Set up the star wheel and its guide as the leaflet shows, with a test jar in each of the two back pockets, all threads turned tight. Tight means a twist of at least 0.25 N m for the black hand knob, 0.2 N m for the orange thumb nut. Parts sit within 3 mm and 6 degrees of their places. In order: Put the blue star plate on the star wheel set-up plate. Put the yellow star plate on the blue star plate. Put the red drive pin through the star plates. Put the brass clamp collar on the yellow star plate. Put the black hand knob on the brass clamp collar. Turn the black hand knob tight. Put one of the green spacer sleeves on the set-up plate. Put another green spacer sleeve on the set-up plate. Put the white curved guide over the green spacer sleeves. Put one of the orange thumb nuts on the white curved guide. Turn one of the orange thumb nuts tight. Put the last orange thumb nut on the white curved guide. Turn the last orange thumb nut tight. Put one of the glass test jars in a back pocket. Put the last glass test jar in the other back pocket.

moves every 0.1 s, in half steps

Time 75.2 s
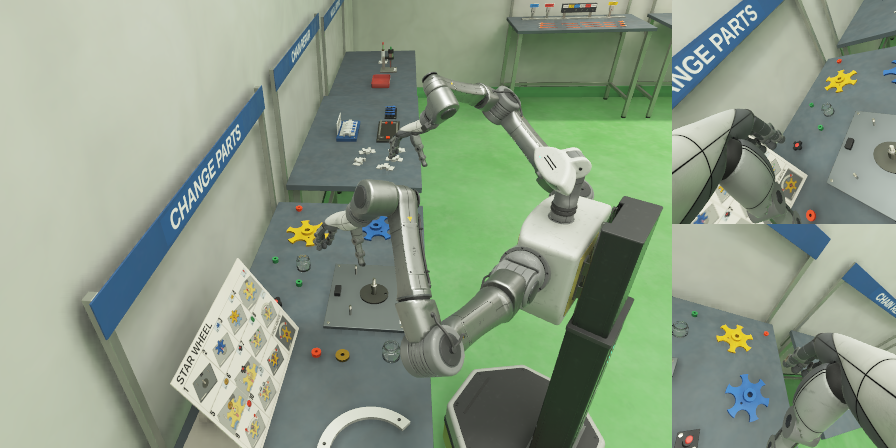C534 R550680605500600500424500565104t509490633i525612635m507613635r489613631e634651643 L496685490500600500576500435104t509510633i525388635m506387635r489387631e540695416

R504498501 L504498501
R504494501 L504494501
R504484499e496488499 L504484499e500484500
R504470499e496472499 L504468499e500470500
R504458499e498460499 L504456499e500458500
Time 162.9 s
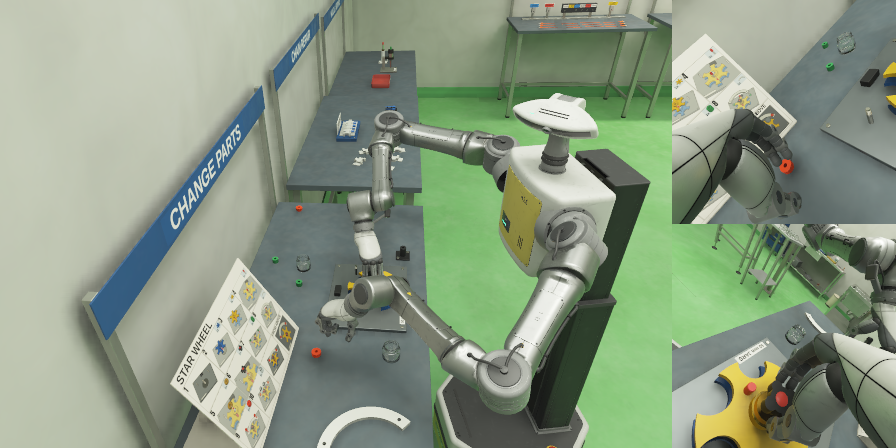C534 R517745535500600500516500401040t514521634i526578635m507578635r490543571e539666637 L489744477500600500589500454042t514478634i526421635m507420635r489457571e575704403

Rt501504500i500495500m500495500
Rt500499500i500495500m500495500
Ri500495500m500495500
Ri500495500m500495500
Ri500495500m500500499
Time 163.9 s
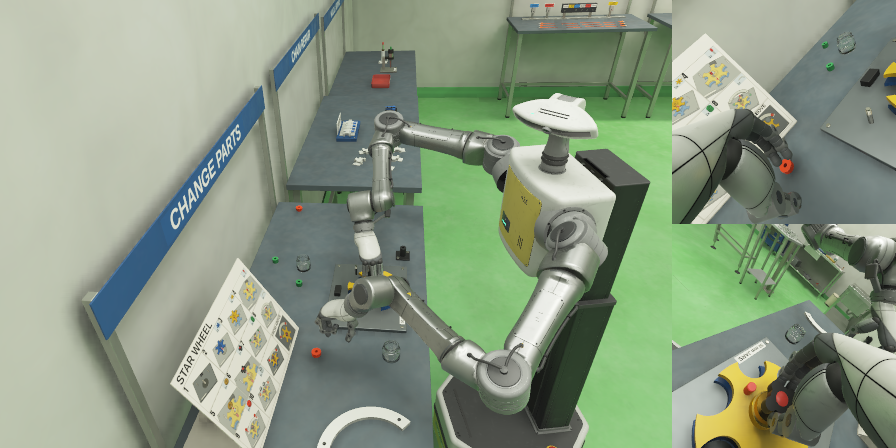C534 R517745535500600500515500401029t515526633i525570635m507572635r490543568e539666637 L489745476500600500589500454042t514478634i526421635m507420635r489457571e575704403

R501496502500532500500t504539485m499478491r500500497
R501498502500550500500t504539485r500500497
R501498504500562500500t504539485i498483494r500500497
R503498503500570500500t504539484r500501497
R502498501500572500500t504539485r500501497
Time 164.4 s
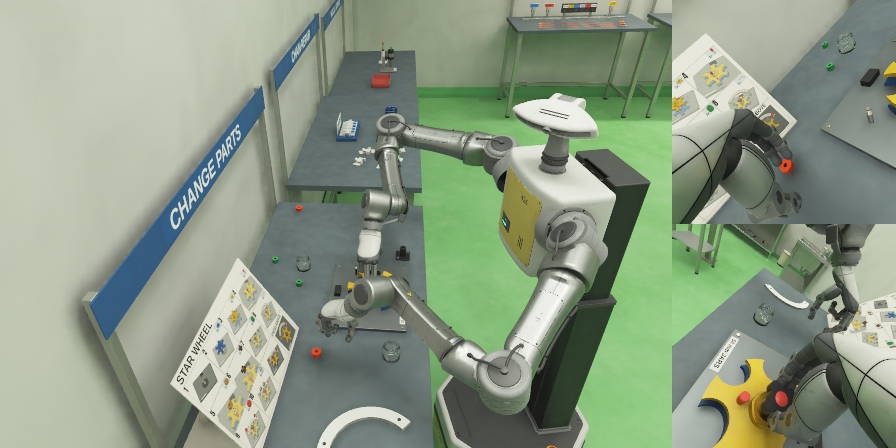C534 R516745535501600501465501406028t515526634i524568635m508572635r490544563e542671642 L489745476500600500589500454042t514478634i526421635m507420635r489457571e575704403

R502498501499572502500t504539485
R502498501499572502500t504539485i499483494r499501498
R502498501500572500500t503539484
R502498501500570500500t503539485r499501499e484538469
R504498501500570500500t503539485r500501499
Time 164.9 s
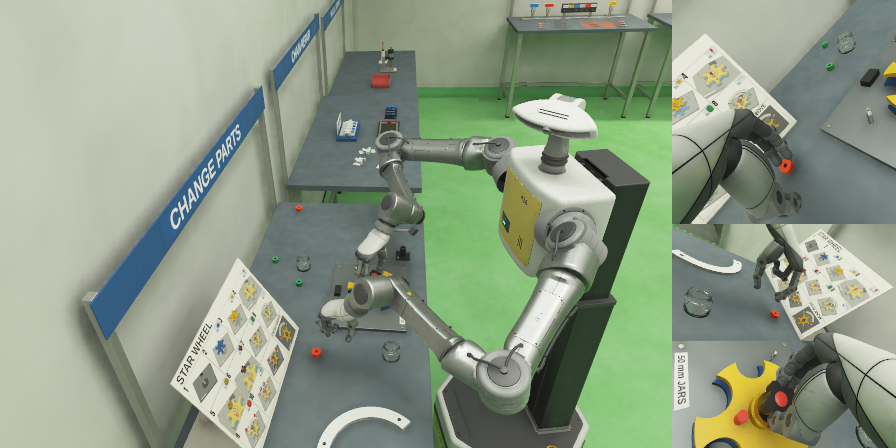C534 R516745536500600499416500445028t515526634i525568635m508572635r489546561e542686640 L489745477500600500589500454042t514478634i526421635m507420635r489457571e575704403

R504498501500572500500t503539484i498484494
R504498501502572499500t503539484
R504498501502570501500t503539484
R504498501502572501500t503539485m497477490e475524430
R504498501502570499500t503539485e474506428
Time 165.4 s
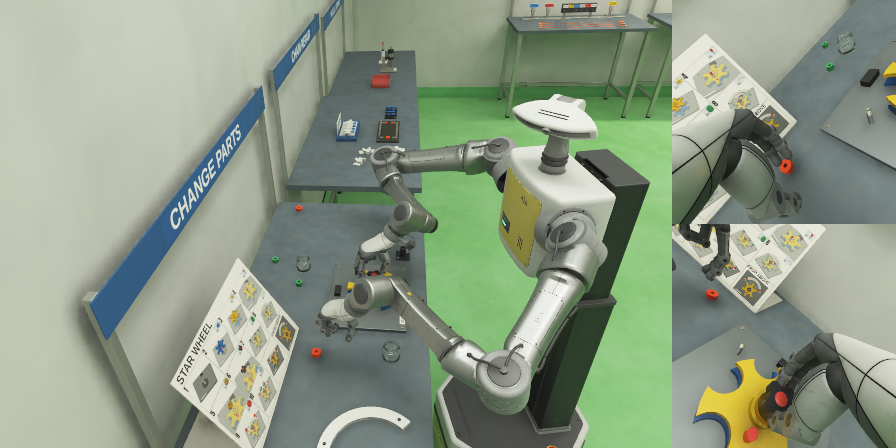C534 R516745537500600499400500505028t515526634i525567634m507572635r489546560e536694626 L489744477500600500589500454042t514478634i526421635m507420635r489457571e575704403

R504496499502560499500t503539484e474486437
R505496496502546499500t503540485i498486495e478476448
R503496497502528499500t503539484
Rt503539485
Rt503539485m501478490
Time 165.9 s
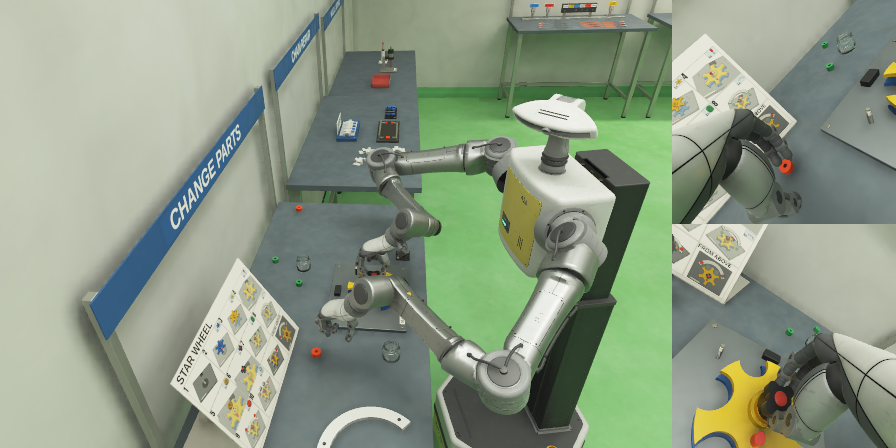C534 R517745537500600500405500531026t515526634i526567634m505571635r489546560e532691617 L489744477500600500589500454042t514478634i526421635m507420635r489457571e575704403

Rt502539485
Rt501530490i498489496m501483493
Rt500511498i499496499m500494498
Rt500499500i500501500m499500500
Rm499500500
Ri500501500m499500500
Rt500500499i500501500m500500499
Rt500498499i500503500m500503499
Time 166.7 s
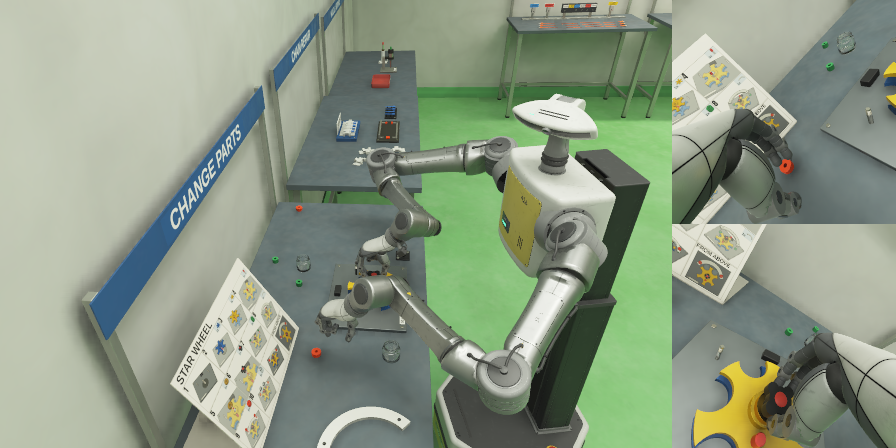C534 R516745537500600500405500532032t514523634i527569635m504574636r489546560e532691617 L489744477500600500589500454042t514478634i526421635m507420635r489457571e575704403

Rt499495499i500508500m500507499r500499503
R503498497t499493500i499512501m501511500r500498506
Rt498491501i499514501m502511501r500497507
Rt499495501m502506501r500498507
Rt500499501m501502500r500499505
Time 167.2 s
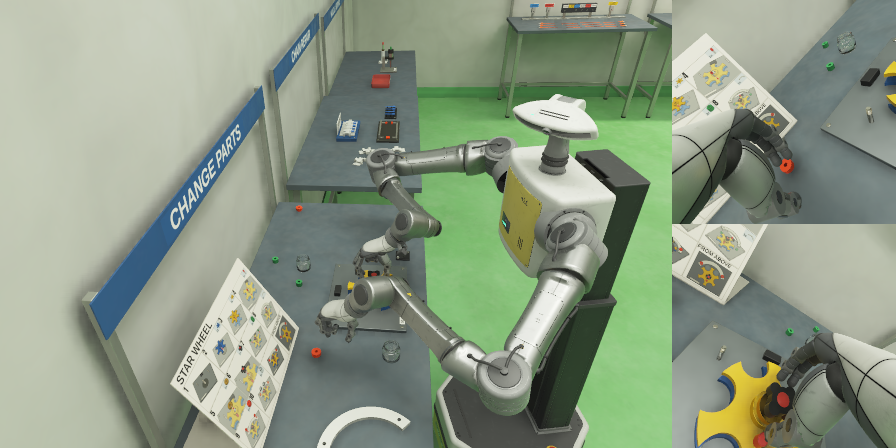C534 R517745536500600500405500532055t513514634i526584636m506586636r489543568e532691616 L489745476500600500589500454042t514478634i526421635m507420635r489457571e575704403

hold
Rr500500502
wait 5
R501498504
hold
hold
hold
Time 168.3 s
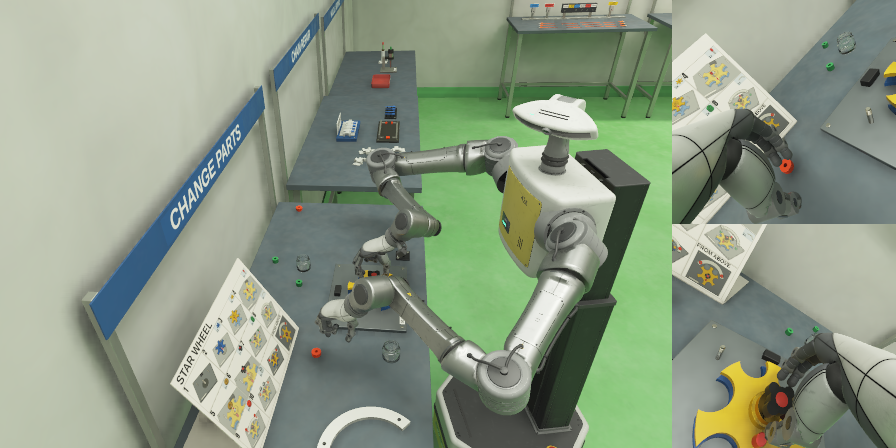C534 R516745537500600500405500532054t513515634i526585635m506586635r489543571e532691617 L489745476500600500589500454042t514478634i526421635m507420635r489457571e575704403

R501474502t501504500i500496500m500496500e493456498
R495452504t501505500i500495500m500495500e489408504
R476452516500496500500t501505500i500495500m500495500e498404520
R451470532500492500500t500504500i500498500m500498500e509440543 L502498506
R422488551498486501500t501513498i499494499m500494499r500501498e520468567 L488498531
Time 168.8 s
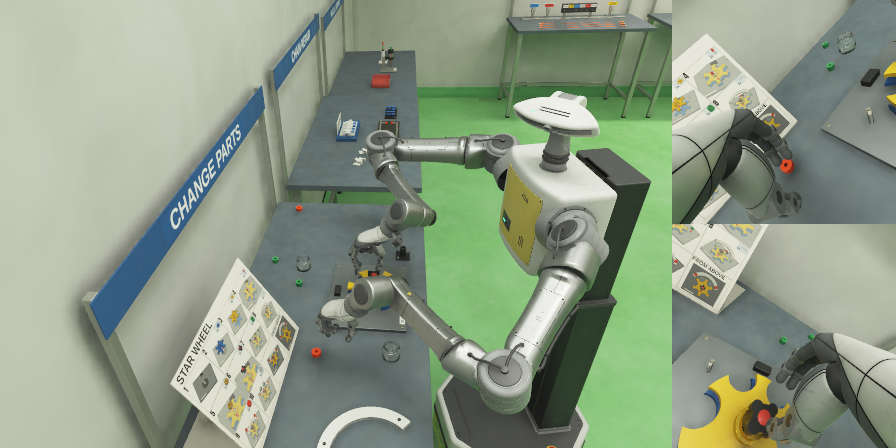C534 R511737539500600500404500529044t514521634i526580636m506581635r489543571e531675620 L489744476500600500589500454042t514478634i526421635m507420635r489457571e575703403

R400506564500480500500t500501500i500499500m500499500r500501500e530496577 L475504562e473514523
R384508571498476501500i500501500e533508576 L459500592e436512570
R384518573498474501500r500500501 L453506613500502500500e426518592
R386520572499470502500 L448506625500504500500
R386518570499468502500 L448504625
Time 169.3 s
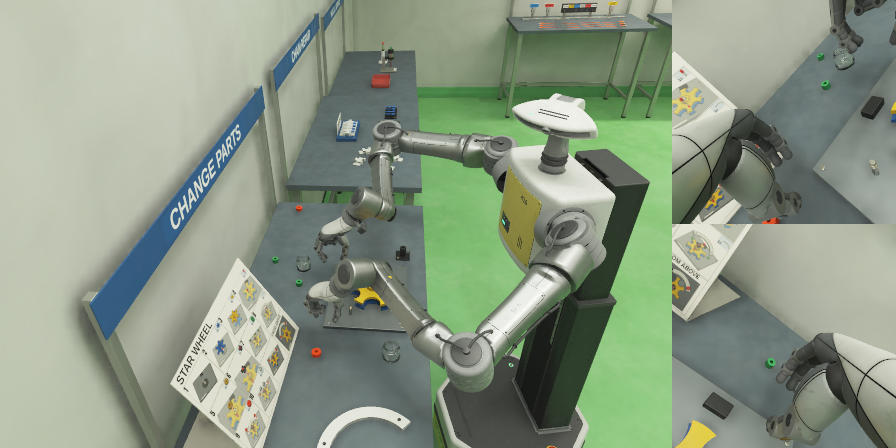C534 R483740556501600500400501508042t514522634i525580635m506580635r489544571e539674638 L479746500501600500588499453042t514478634i526421635m507420635r489457571e559707421

R386518570499468502500 L448504625499504502500
R386518570499470502500 L448504625
R387520570499470502500e497504497 L448504625501504504500
R387520568499472502500 L448506623
R386518566499474504500 L447506621501502502500
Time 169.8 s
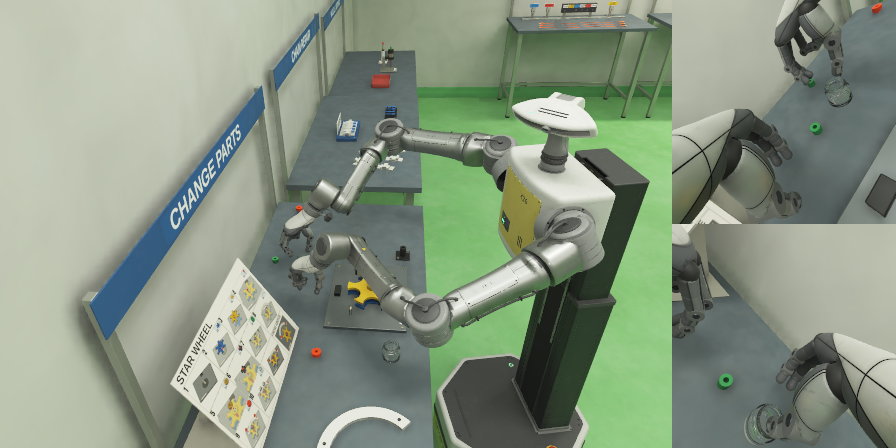C534 R453746574502600500402502480042t514522634i525580635m506580635r489544571e541675640 L465748532501600500587499450042t514478634i526421635m507420635r489457571e545706452

R391520562499478504500 L450506618501502502500
R408514555499484504500 L459502598
R431510540501490502500 L472502573501502504500
R462502520501494502500 L486498538
L497498509
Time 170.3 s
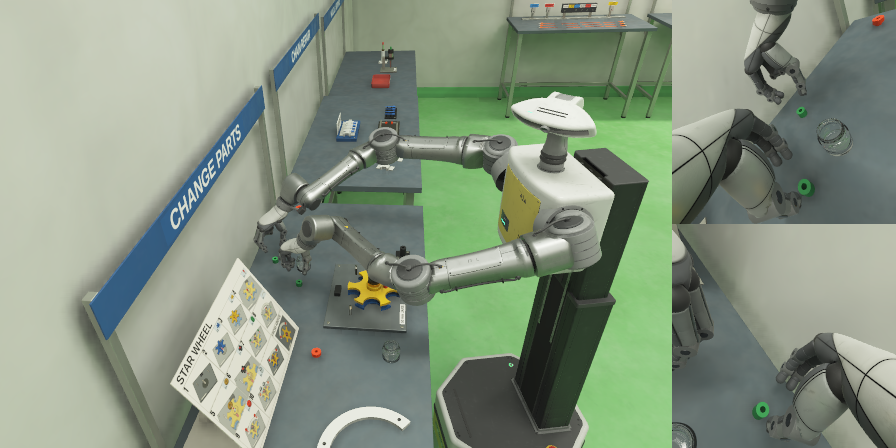C534 R431750587501600499406501467042t514522634i525580635m506580635r489544571e535678630 L455750555501600499586499448041t514478634i526421635m507420635r489457571e541701480

hold
L503498497
hold
hold
R503498497 L503498495
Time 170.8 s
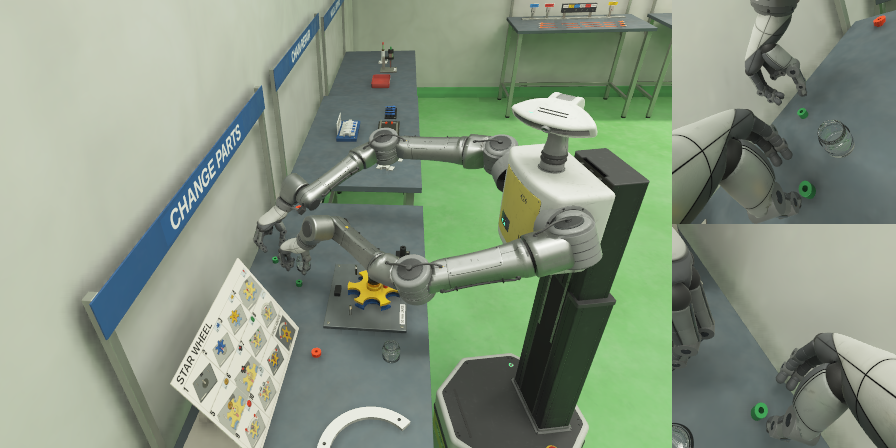C534 R431750587500600500406500467042t514522634i525580635m506580635r489544571e535678630 L455750555500600500586500449041t514478634i526421635m507420635r489457571e541701480

R505498494
hold
hold
hold
L504520499
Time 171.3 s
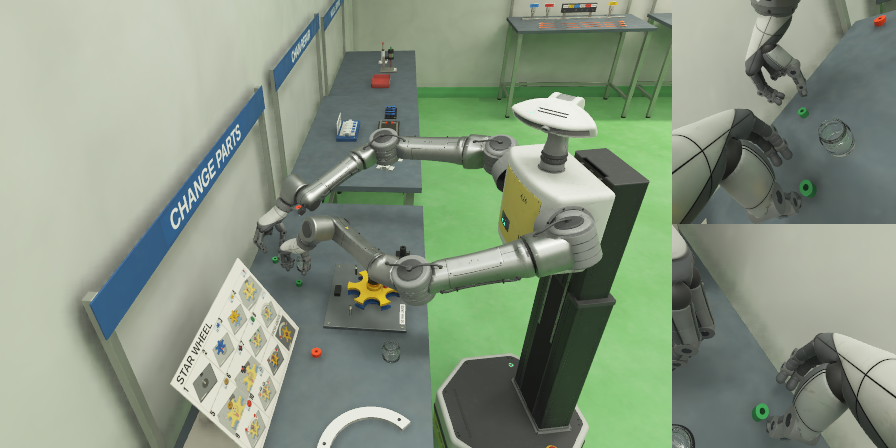C534 R431750587500600500406500467042t514522634i525580635m506580635r489544571e535678630 L455750554500600500586500449041t514478634i526421635m507420635r489457571e541702479

L505542496
L505554496e506522513
L503550497
L503538497
L504524499
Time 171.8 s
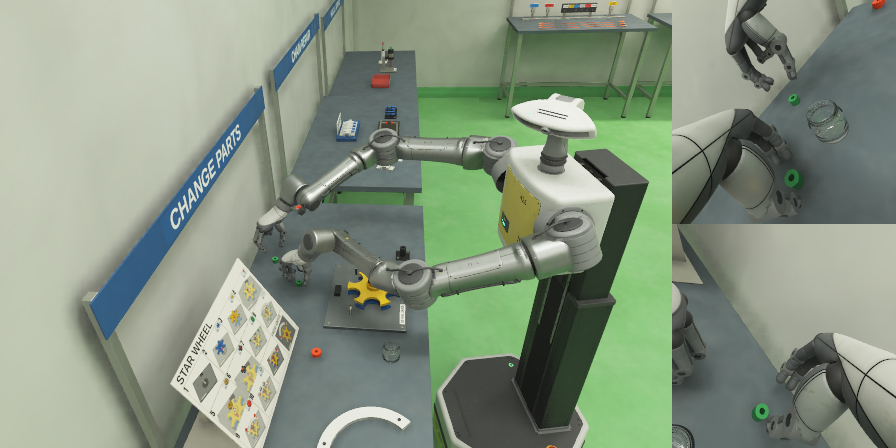C534 R431750587500600500406500467042t514522634i525580635m506580635r489544571e535679630 L455762554500600500586500449041t514478634i526421635m507420635r489457571e542707481

L504510499
hold
hold
Lt500497500i500504500m500503500
Lt501496500i500505500m500505500
Li500505500m500505500
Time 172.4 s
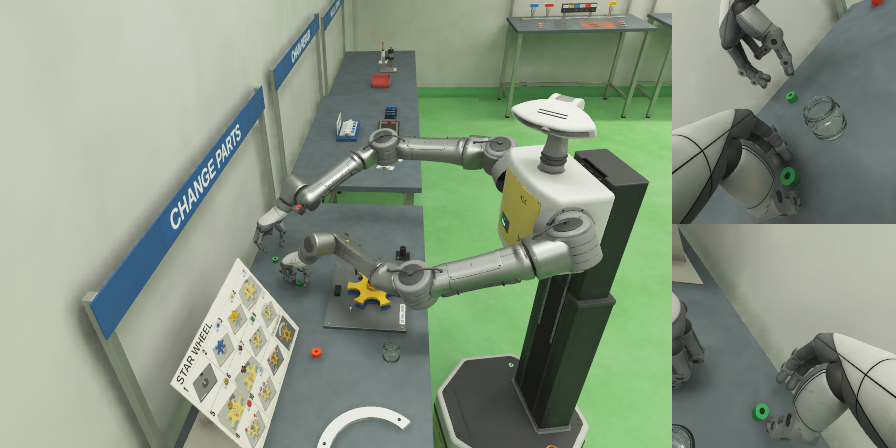C534 R431750587500600500406500467042t514522634i525580635m506580635r489544571e535679630 L455763554500600500586500449037t514476634i526424636m507423635r489457571e543708482

Lt501496500i500505500m500505500
Li500505500m500505500
Lt500497500i500505500m500505500
Lt500497500i500505500m500505500
Lt501497500i500505500m500505500
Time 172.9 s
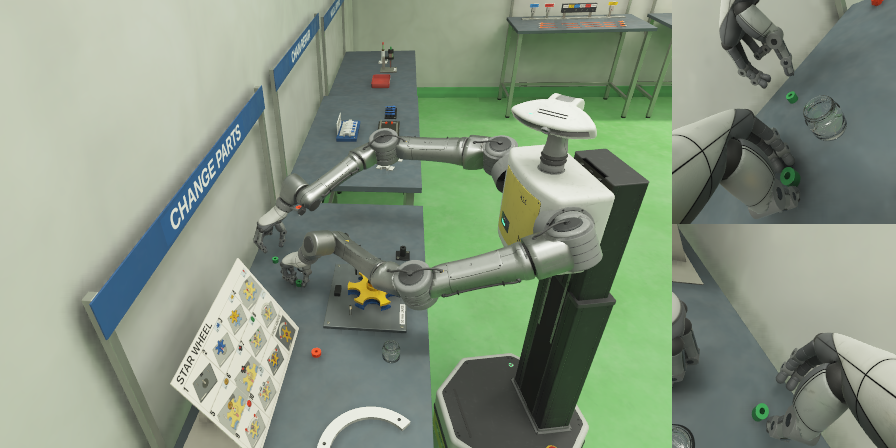C534 R431750587500600500406500467042t514522634i525580635m506580635r489544571e535679630 L455763554500600500586500449026t515472634i526430636m507430635r489457571e543708482

Lt501497500i500506500m500505500
Lt501496500i500506500m500505500
Li500506500m500505500
Lt500501500i500501499m500505500
Lm500505500
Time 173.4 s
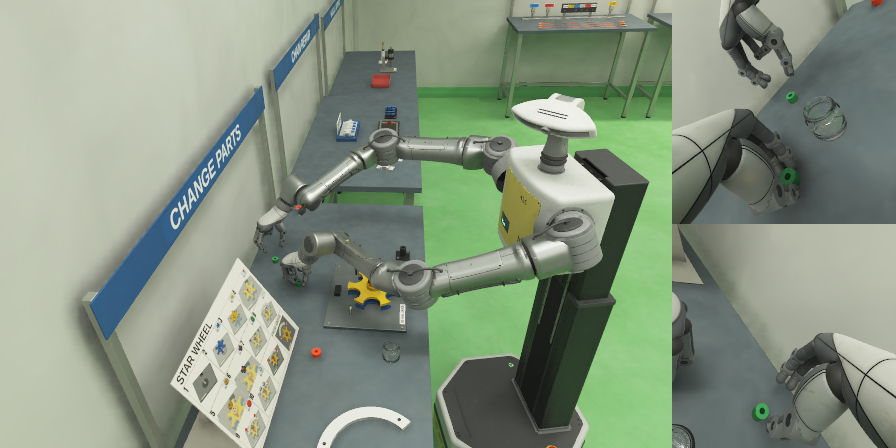C534 R431750587500600500406500467042t514522634i525580635m506580635r489544571e535679630 L455763554500600500586500449016t515470634i526437636m507438636r489457571e543708482

Lt501494499i499504499m500501499
Lt501486497i499507499m500503498r500499497
Lt501487497m500502498r500500497
Lt501487497i499507498m500504498r500500497
Lt501487497i498508497r500500497
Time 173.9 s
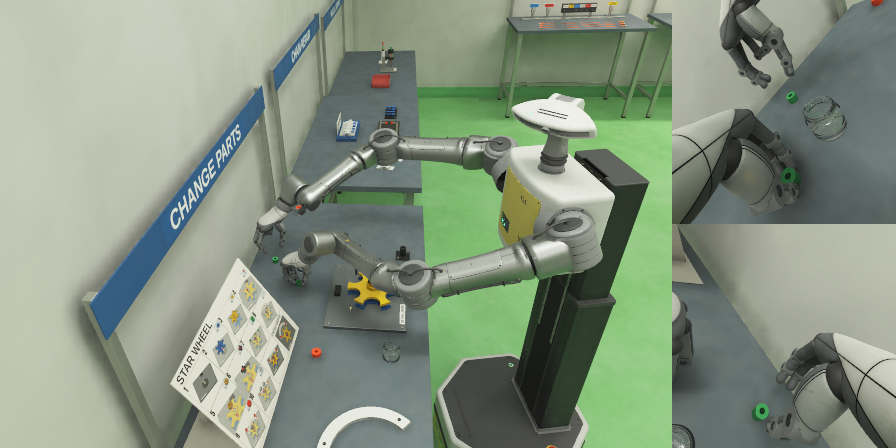C534 R431750587500600500406500467042t514522634i525580635m506580635r489544571e535679630 L455763554500600500586500449014t515468634i526438636m507438635r489456568e543707482

Lt501487497m500505498r500500497
Lt501487497i498509497r500500497
Lt501487496r500499497
Lt501486496r500499497
Lt501486496m499505497r500499497
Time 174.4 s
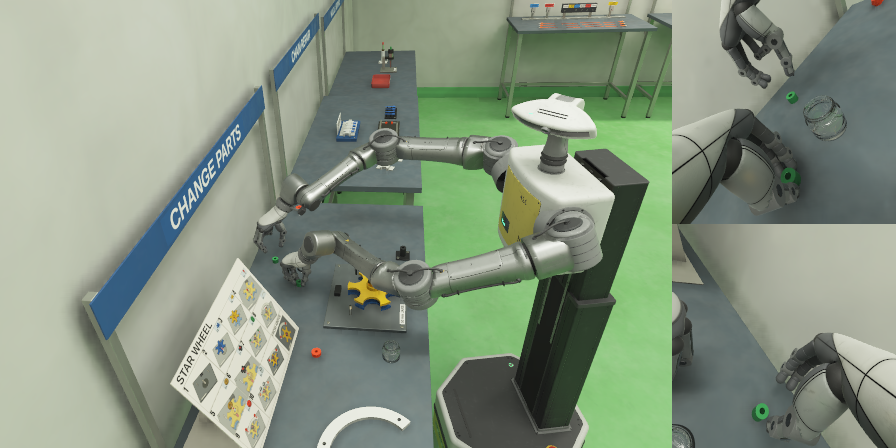C534 R431750587500600500406500467042t514522634i525580635m506580635r489544571e535679630 L455763554500600500586500449014t515468634i526438636m507438635r489455563e543707482

L505498496t501486496
Lt501485496r500499498
Lt502485496i497510496
Lt502485496r500498499
Lt502484496
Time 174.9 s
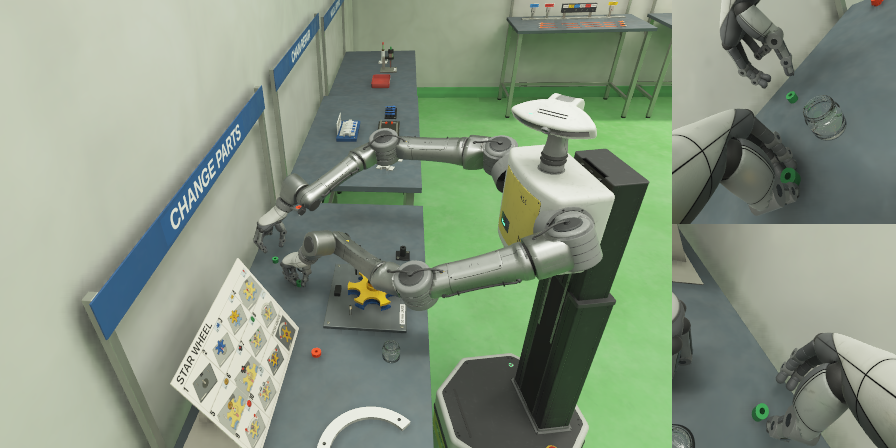C534 R431750587500600500406500467042t514522634i525580635m506580635r489544571e535679630 L455763554500600500586500449013t515468634i526438636m506439635r489454561e543708481

L506494498t502484495m500505498
L507476496t502483495i498511496
L510456491t502483495
R503496497 L521444481500498500500t502483495m500506498
L539444465t502483495
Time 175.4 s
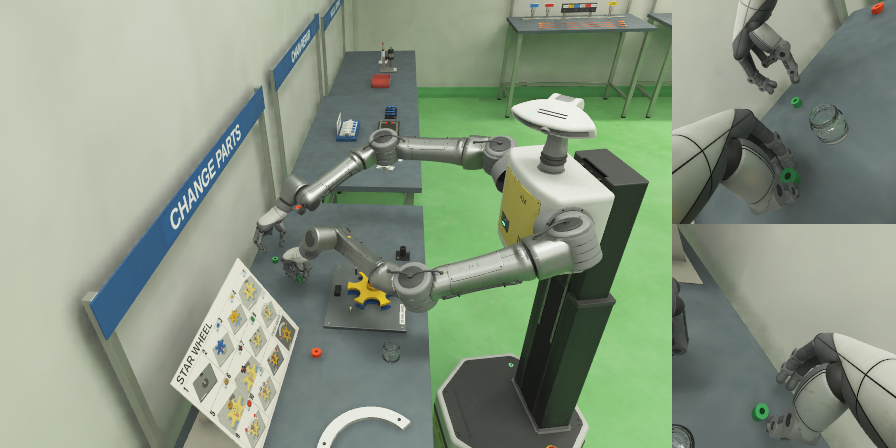C534 R431750587500600500406500467042t514522634i525580635m506580635r489544571e535679630 L457756552500600500586500449013t516468634i526438636m507438635r489453560e542706476

L559450446t501483495
L573456432502498499500t501483495e512508396
Re495498489 L583464422501496498500t501483495e519508392
L588470419499496498500t501483495
L590478418499496496500t501483495
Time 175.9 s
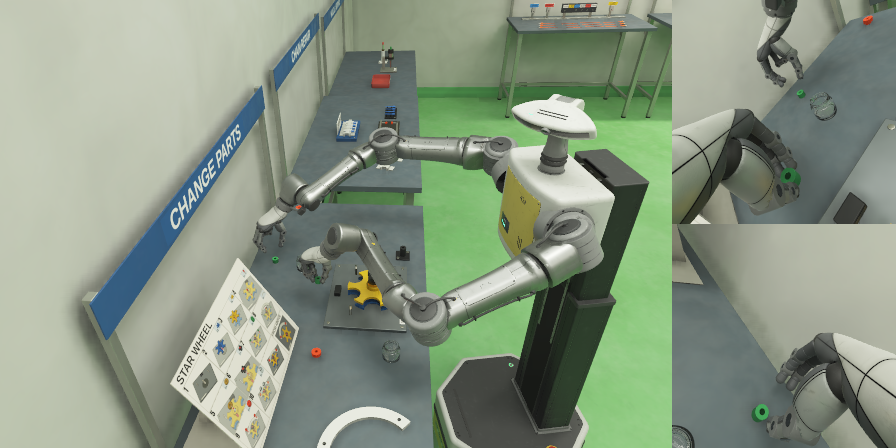C534 R431750587500600500406500467042t514522634i525580635m506580635r489544571e535678629 L475746536499600500587501451013t516468634i526438636m507439635r489453560e546709449

L590482418499496496500t501483495
L588490419t501483495
L583498422499498498500t501483495
L565512440499498498500t501483495
L543524462t501483495
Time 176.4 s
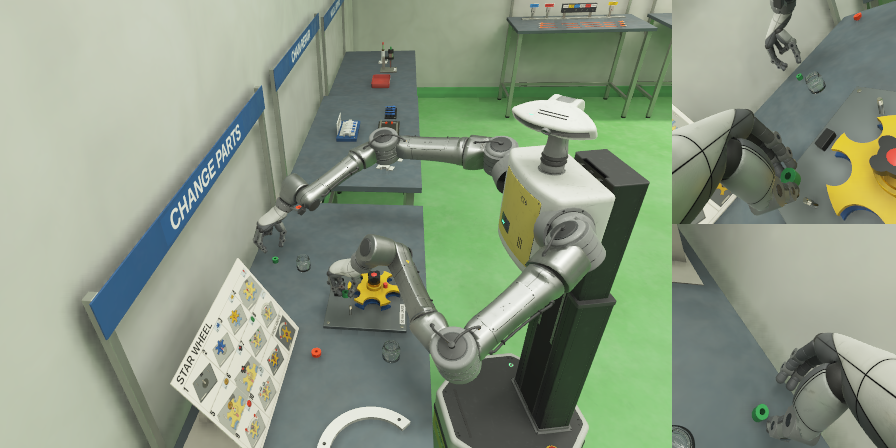C534 R431750587500600500406500467042t514522634i525580635m506580635r489544571e535678629 L494744517499600500589501454013t516468634i526438636m507439635r489453560e558713427

L522520483t501483495
Lt501483495i497512495
L502500499499500498500t501483495m500505497
Lt501483495
Lt501483495i498512496
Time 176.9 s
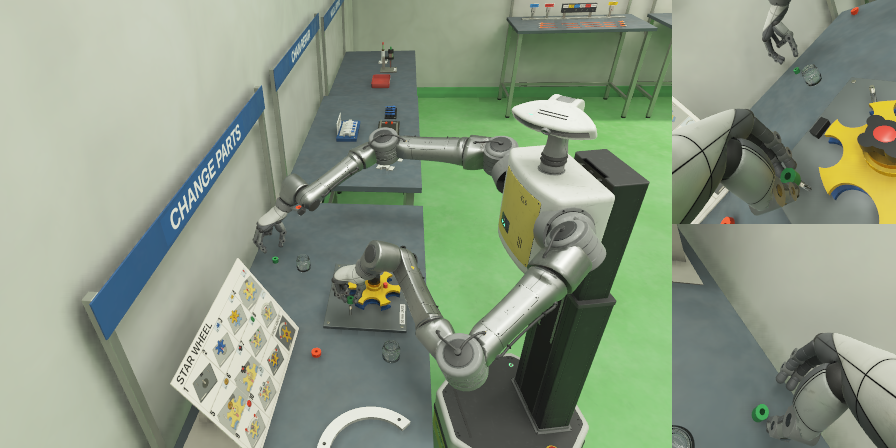C534 R431750587500600500406500467042t514522634i525580635m506580635r489544571e535678629 L497747514500600500589500454013t516468634i525438636m507439635r489453560e560714425

L501506498506500498500t501483495m499505498
L499514498511500496500t501483495
L499518496t501483495
L499514498t501483495
L502514499t501483495i497512495
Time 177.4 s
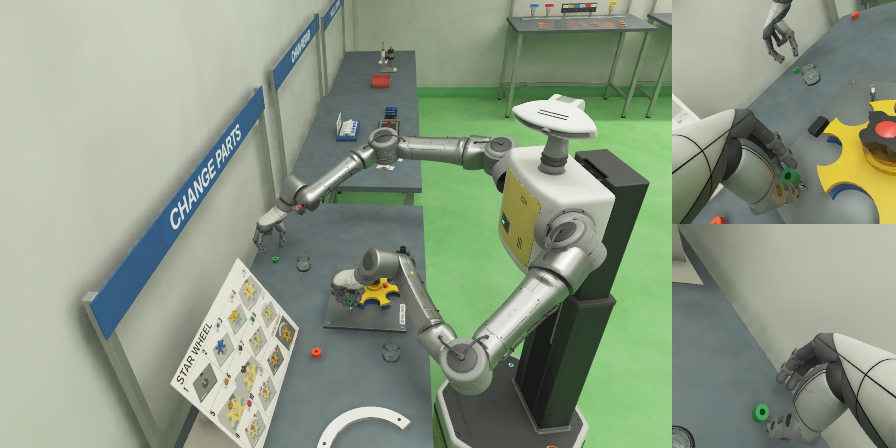C534 R431750586500600500406500467042t514522634i525580635m506580635r489544571e535678629 L497750514502600505589501454013t516468634i526438636m506439635r489453560e562717424

L504512501t501483495
Lt501483495
L502502499t501483495
Lt501483495
Lt501483495
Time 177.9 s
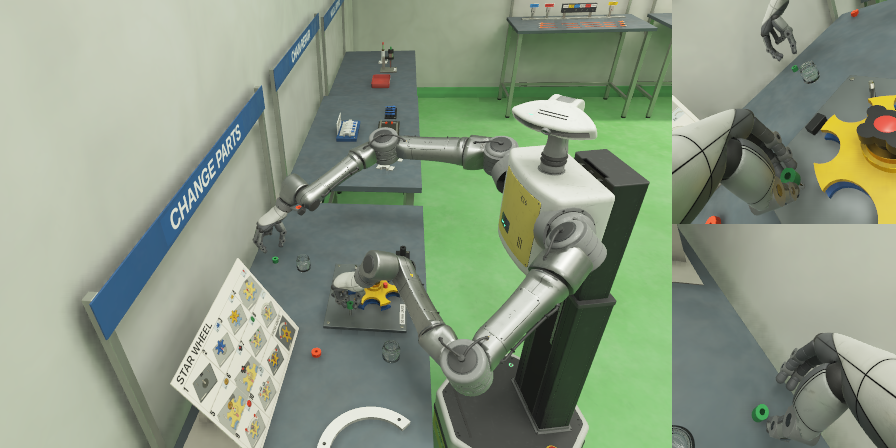C534 R431750586500600500406500467042t514522634i525580635m506580635r489544571e535678629 L497752514502600505589501454013t516468634i526438636m506439635r489453560e563718424

Lt501483495
Lt501483495
Lt501483495
L502496499t501483495m500504498
Lt501483495
Lt501483495
Lt501483495i497513495
Lt501483495m500504499
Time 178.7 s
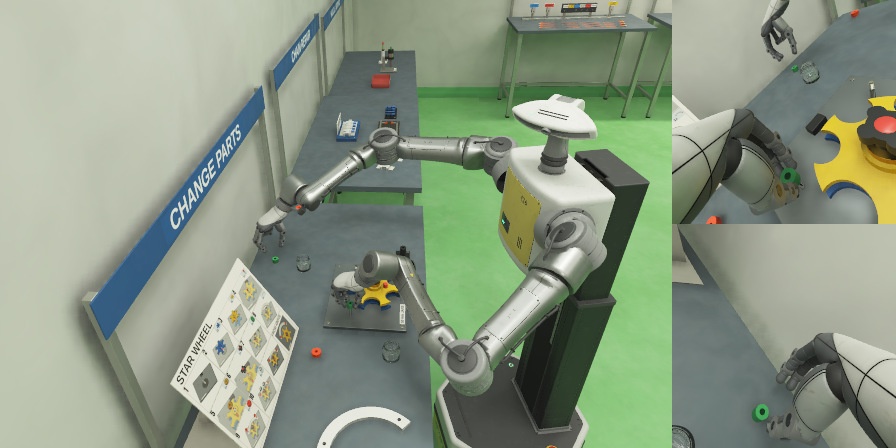C534 R431750587500600500406500467042t514522634i525580635m506580635r489544571e535678629 L497752514502600505589501454013t516468634i526438636m506438635r489453560e563718424

L502506499t501483495
L502518499t501483495
L502526499t501483495e505510503
L502530499t501483495e505510503
L502528499t501483495
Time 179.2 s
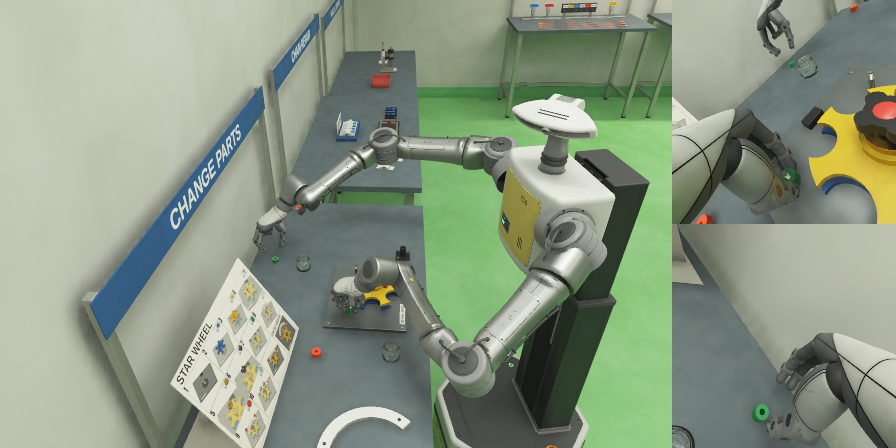C534 R431750587500600500406500467042t514522634i525580635m506580635r489544571e535678629 L497758514502600505589501454013t516468634i526438636m507438636r489453560e564720424

L502520499t501483495
L502510501t500492498i499507498m500502499
Lt500499500i500501500m500500501
Lt500501500i500499500m500499500
hold
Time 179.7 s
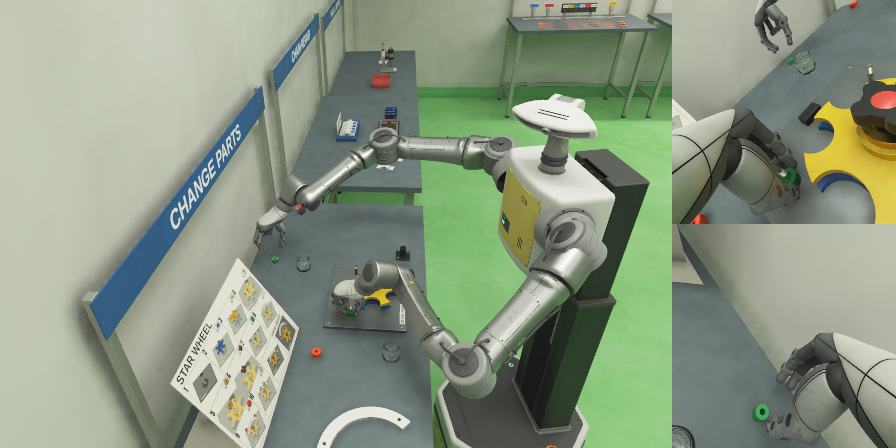C534 R431750587500600500406500467042t514522634i525580635m506580635r489544571e535678629 L497760514502600505589501454016t515470634i526437636m507437636r489453560e565722424

Lt500500499i499499499m500499499
Lt500501500i500499500m500498500
Lt499504500i500495500m500494500
Lt499508500i500487500m500488500r500502505
Lt499508500m500488500
